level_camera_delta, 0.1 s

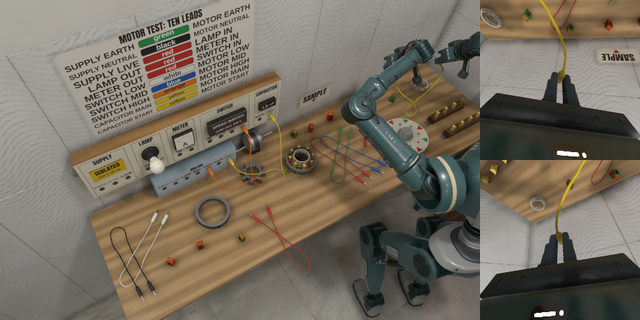R 760 991 1130, -11 82 56, -98 1 -21, 11. L 552 985 1091, -13 82 56, -98 -1 -20, 11. Base. Camera 1288, -1 83 56, 100 1 0

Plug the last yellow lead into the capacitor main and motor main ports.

R500500500500500500489 L500500500500500500489 B498508502
